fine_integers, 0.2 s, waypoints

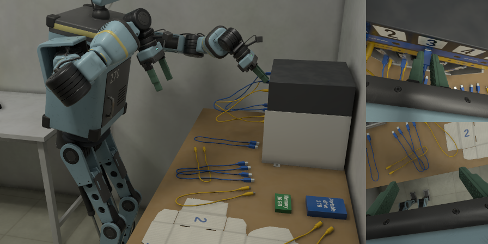R 369 -299 1216, 39 0 -92, 0 -100 0, 110. L 677 61 1135, 69 0 -72, 0 -100 -1, 13. Base. Camera 749 -1577 1632, -22 89 -39, 97 24 -2
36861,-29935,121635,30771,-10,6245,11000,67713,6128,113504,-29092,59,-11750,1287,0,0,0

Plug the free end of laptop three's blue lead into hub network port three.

37227,-29897,121507,30783,-9,6204,11000,68868,6171,113390,-29008,24,-11993,0,32,-5,-3
